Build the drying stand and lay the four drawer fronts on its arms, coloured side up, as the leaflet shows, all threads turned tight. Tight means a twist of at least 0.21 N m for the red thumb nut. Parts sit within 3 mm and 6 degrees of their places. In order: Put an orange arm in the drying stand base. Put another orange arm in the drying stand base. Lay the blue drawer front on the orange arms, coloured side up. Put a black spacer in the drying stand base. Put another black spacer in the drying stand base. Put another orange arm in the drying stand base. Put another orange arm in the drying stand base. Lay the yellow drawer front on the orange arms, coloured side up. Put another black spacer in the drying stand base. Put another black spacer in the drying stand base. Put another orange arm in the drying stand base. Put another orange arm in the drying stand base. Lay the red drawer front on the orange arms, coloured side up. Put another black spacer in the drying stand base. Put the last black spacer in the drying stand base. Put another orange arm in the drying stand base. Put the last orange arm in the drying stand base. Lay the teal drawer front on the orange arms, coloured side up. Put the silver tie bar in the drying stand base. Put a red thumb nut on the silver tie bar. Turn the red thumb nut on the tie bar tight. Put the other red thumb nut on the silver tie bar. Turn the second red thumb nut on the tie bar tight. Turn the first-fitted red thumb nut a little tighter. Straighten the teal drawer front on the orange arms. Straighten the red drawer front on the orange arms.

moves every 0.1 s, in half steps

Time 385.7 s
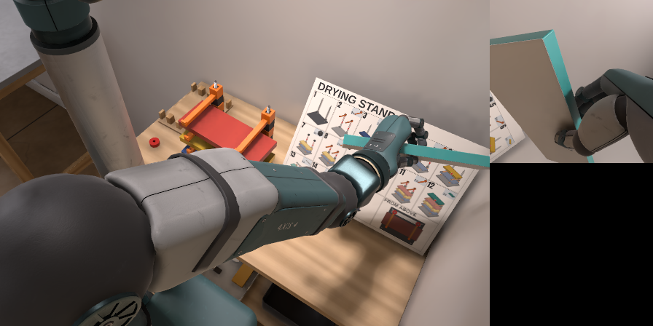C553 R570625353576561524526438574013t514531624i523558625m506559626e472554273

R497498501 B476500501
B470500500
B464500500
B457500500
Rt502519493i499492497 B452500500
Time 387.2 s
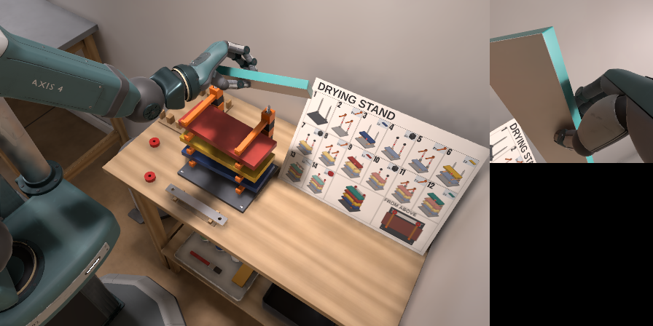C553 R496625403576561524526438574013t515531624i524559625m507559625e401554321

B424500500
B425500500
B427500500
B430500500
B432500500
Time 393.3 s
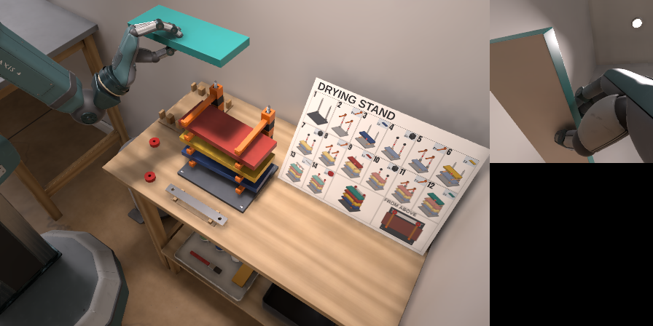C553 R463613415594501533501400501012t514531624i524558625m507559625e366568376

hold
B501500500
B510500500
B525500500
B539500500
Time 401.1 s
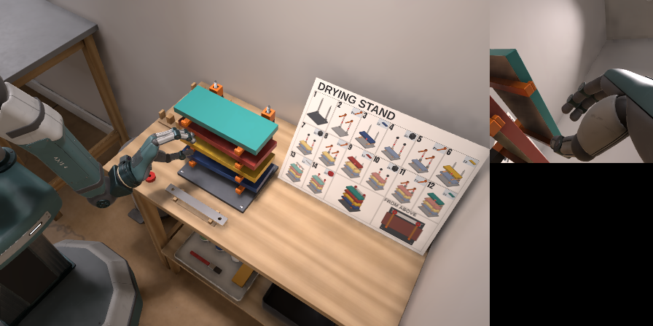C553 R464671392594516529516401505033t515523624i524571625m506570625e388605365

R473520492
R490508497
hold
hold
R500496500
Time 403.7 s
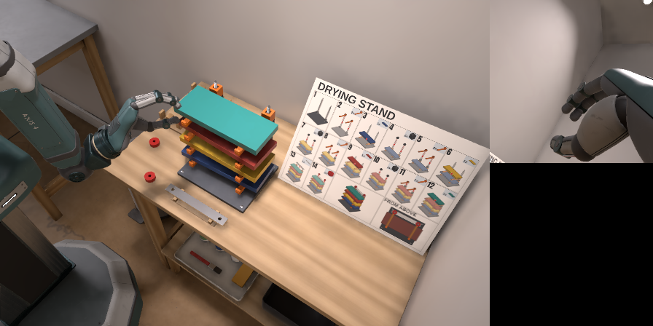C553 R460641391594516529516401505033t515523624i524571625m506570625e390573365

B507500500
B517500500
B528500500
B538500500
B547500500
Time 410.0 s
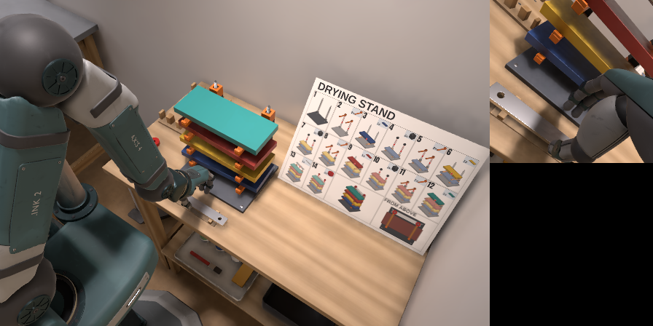C553 R468704379500600500558500581045t515517624i524577625m506577625e440566335

R488544511500496500500
R492536506
R497530503
R497524501
R498518499
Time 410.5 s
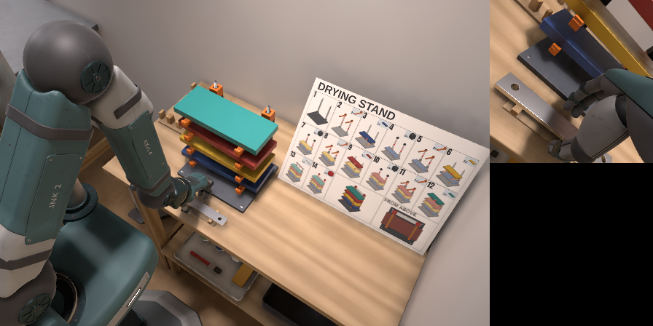C553 R466714381500600500557500582045t515517624i524577625m506577625e445574343

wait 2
R500500500
hold
Rt500506500i500494500m500494500
Rt500512500i500488500m500488500
Ri500488500m500488500
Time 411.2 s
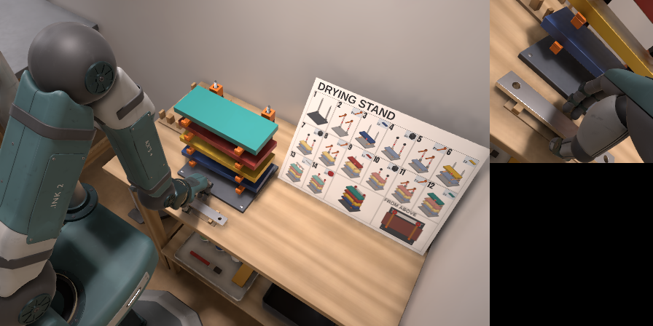C553 R466714381500600500557500582038t515520624i524573625m506573625e445575344

Rt500510500
Rt500502500i500495500m500495500
Rt500504499i500497499m500497499
Rt501516495i499492497m499492496
Rt503528489i498488495m499488493
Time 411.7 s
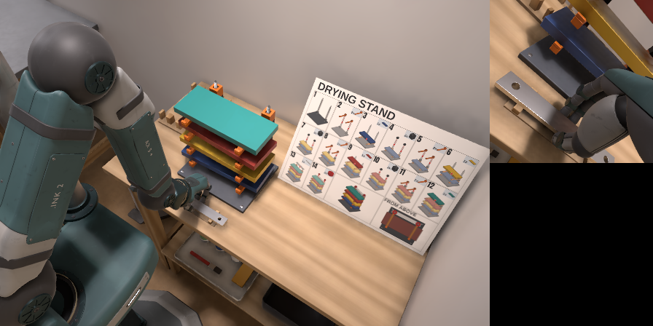C553 R466714381500600500557500582021t515528624i524563625m506564625e445575344

R500498500t503528489i498487495m499487494
R500490500t503530488i498485495m500485494
R500480500i498484495
R500470500t503528489
R500460500t503527489i497485495
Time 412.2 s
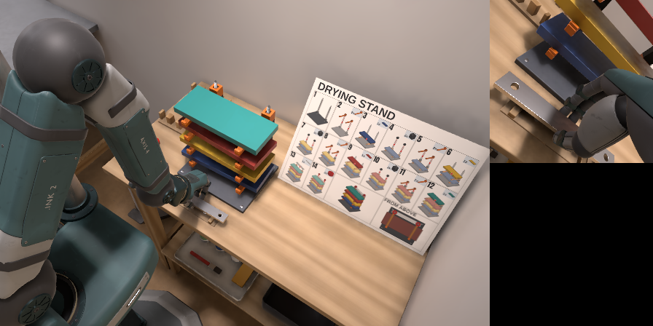C553 R466710381500600500557500582019t515529624i525563625m508564625e444572341

R499448497t503525490i497487495m498486494
R498434499t503524492i497488496m498487495
R500414500t503523492i498488496m499488495
R500396500t503522492
R500386500i499489497m499489496
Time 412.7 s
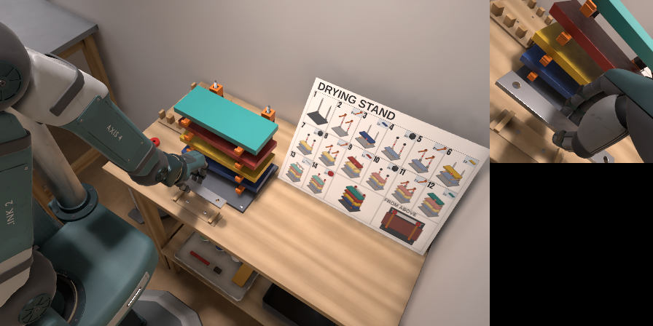C553 R466689381500600500557500582019t516529624i524563625m507563625e432559324

R503382505t502522493
R510384516
R517388524t501521493
R529396541
R541408555t501520494i498490497m500490496
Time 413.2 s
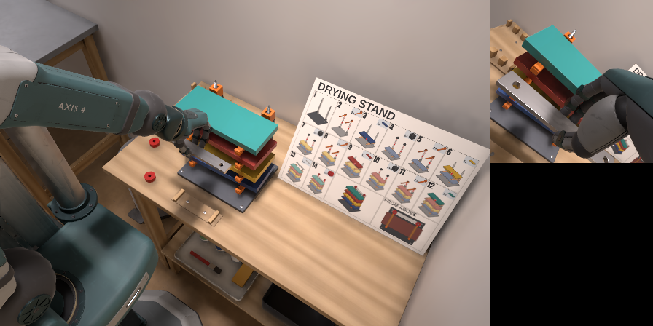C553 R470660387500600500557500582019t515529624i524563625m506563626e418553304

R552430573t502519494
R561452587m500491496
R562470595
R563482598
R560490595501498498500
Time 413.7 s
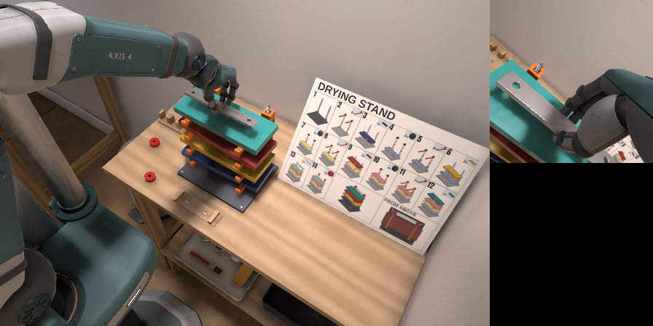C553 R486650410499600499557501582020t516529624i524563625m507563625e427557317

R557496590
R551498577
R539500561
R523500535
R506500513
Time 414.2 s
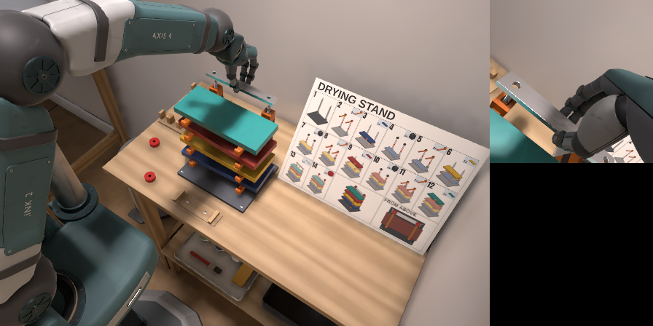C553 R496650425500600499556501583020t516529624i524563625m507563625e437564332

hold
hold
hold
hold
R501506498503500499500
R503512499501498496500
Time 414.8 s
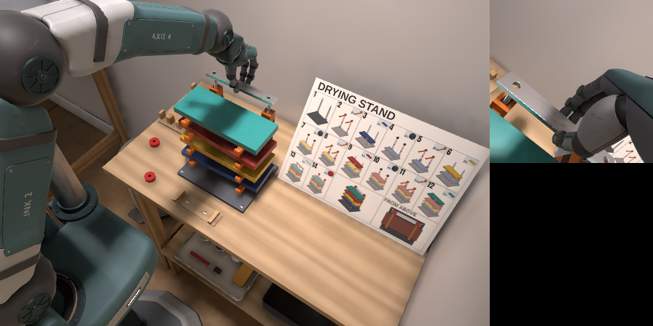C553 R496651425501600500556499583020t516529624i524563625m507563625e437564332

R502510501
R502504501
hold
hold
R498502499
R498506499
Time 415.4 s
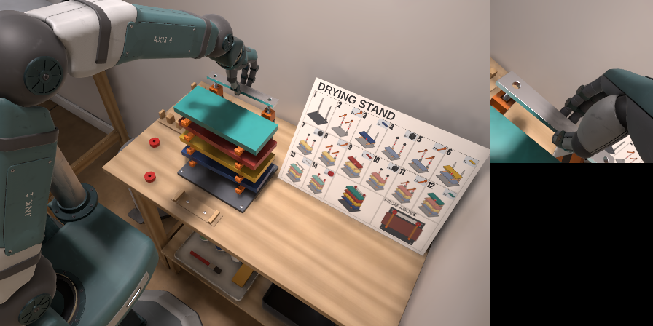C553 R496652425502600500555499583020t516529624i524563625m507563625e437564332

R499508497
R501508498
R500508500
R500508500
R498506499
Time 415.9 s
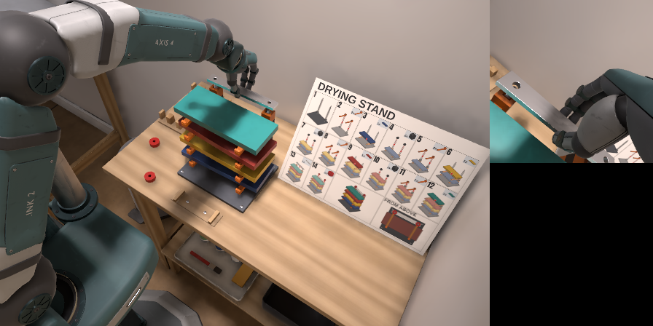C553 R496654425502600500555499583020t516529624i524563625m507563625e438565333

R498506499
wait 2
Rt501520494m499490496
hold
R501500498
R501506498
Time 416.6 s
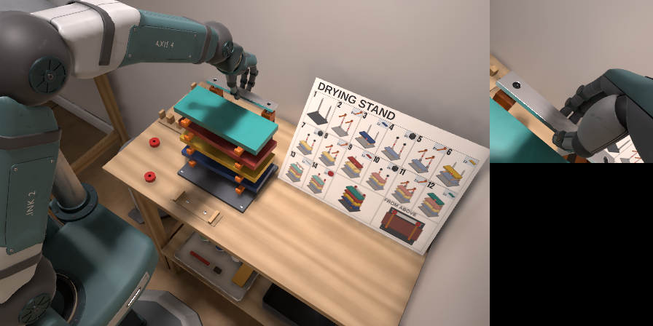C553 R496656425502600500555499583020t515529624i524563625m506563625e438565333

R500510500
R500512500
R500512500
hold
hold
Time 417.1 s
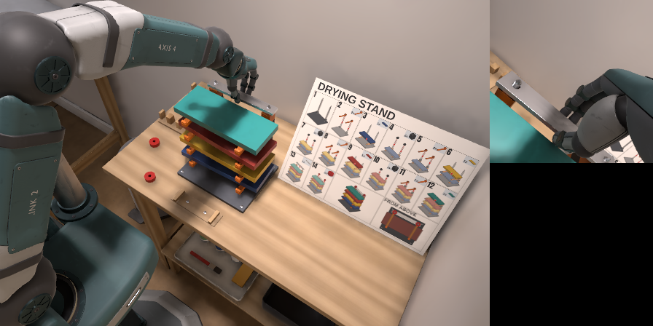C553 R496659425502600500555499583020t515529624i524563625m506563625e438565334

hold
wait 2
Rt500510497i500495498m500495498
Rt501500500i500499500m500499500
Rt500498500i500502500m500502500
Rt500496500i499504500m500504500
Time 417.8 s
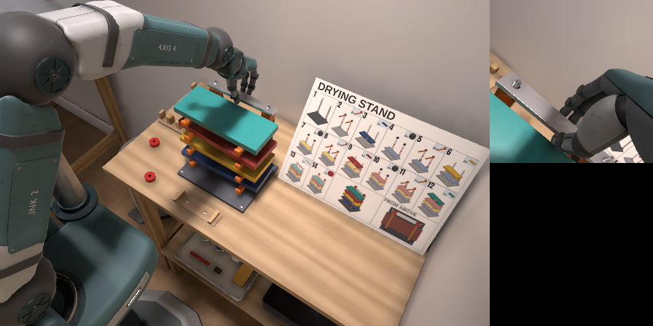C553 R496658425502600500555499583024t516526624i524565626m506565626e438565334

Rt500496500i500506500m500507500
Rt500498500m500505500
hold
hold
R500494500
R500480500
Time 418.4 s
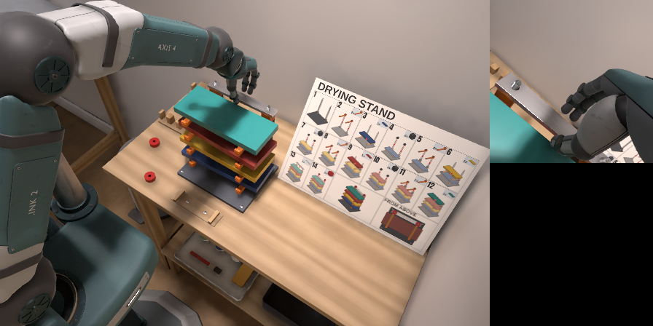C553 R496658425502600500555499583032t516523624i524570626m507570626e438565334

R497466497
R494458492
R486462479
R472472455
R456484434
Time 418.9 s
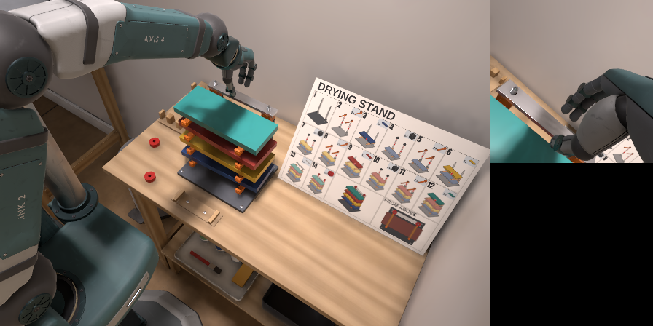C553 R493649421502600500555499583032t516523624i524570626m507570626e434561327

R445492417500502500500
R441500410
R442508406499502502500
R446520405
R452534407499504502500
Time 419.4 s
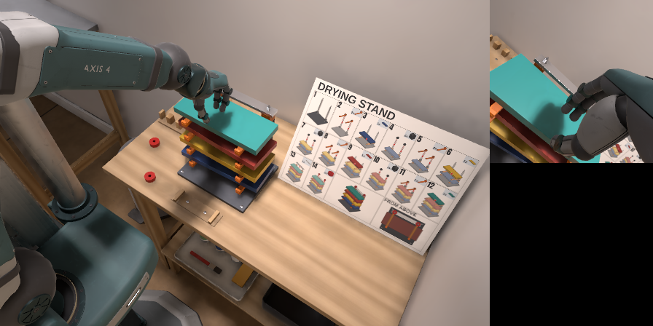C553 R479650398502600501556498583032t516523624i524570626m507570626e421554309

R458552413499506504500
R468568423497508503500
R478584436497506503500
R487596454499506502500
R491604468
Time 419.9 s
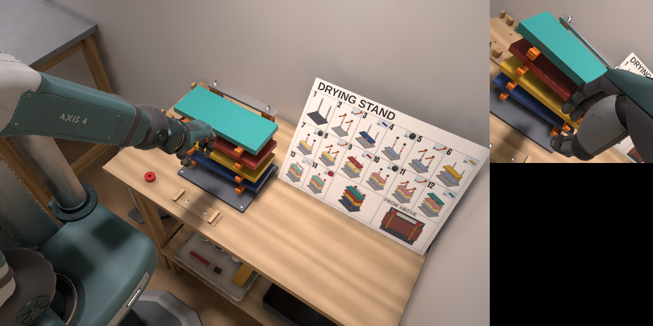C553 R471669380500600501561499579032t516523624i524570626m507570626e419554305

R495610477
R498608487500502500500
R500602494
R501590498
R500576500
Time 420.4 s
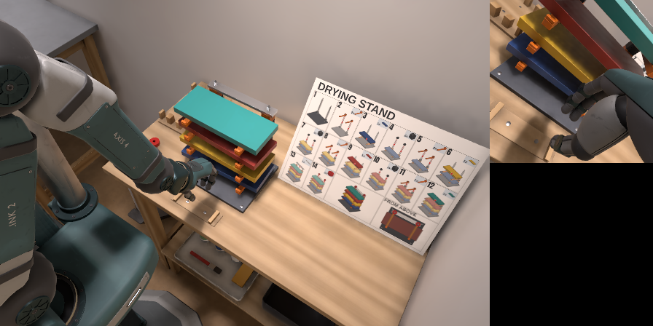C553 R470695377500600501562500578032t516523624i524570626m507570626e436561326

R498552499
R498524499
R500504500500500500500
hold
hold
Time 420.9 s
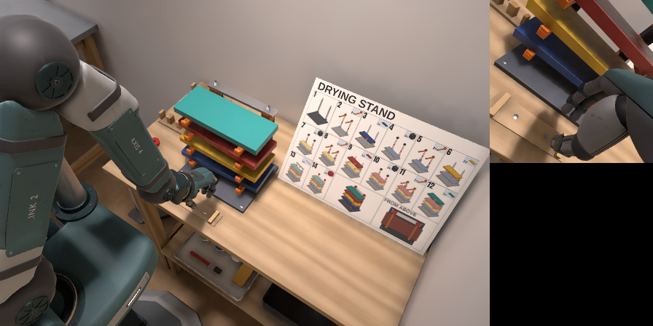C553 R470702377500600501562500578032t516523624i524570626m507570626e440565332

B497500500
B486500500
B471500500
B456500500
B446500500
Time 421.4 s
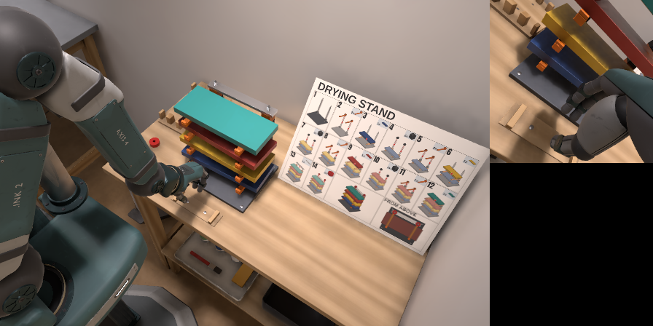C553 R462702382500600501562500578032t516523624i524570626m507570626e432565338

B440500500
B439500500
B444500500
R501500498 B454500500
B468500500
